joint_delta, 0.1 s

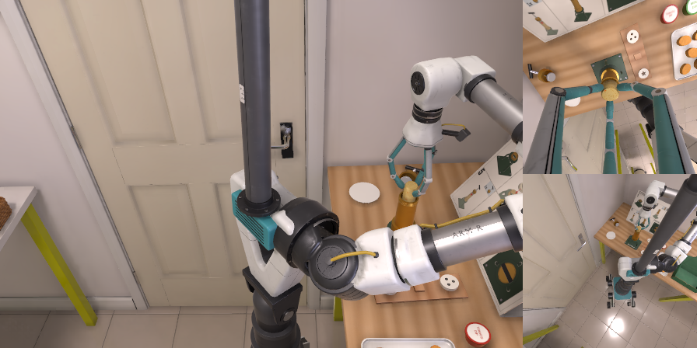R joints 129 41 -99 112 -60 94 67, 378 -92 241, 0 0 -100, -100 -5 0, 30, tips 0 -21 199, 19 11 199, -18 10 199. Torso joints 326. Base. Camera -338 -556 985, 40 65 -65, 81 -58 -7

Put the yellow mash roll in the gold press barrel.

R483504492520481480509485t500504499i495496498m505497499 B500500500
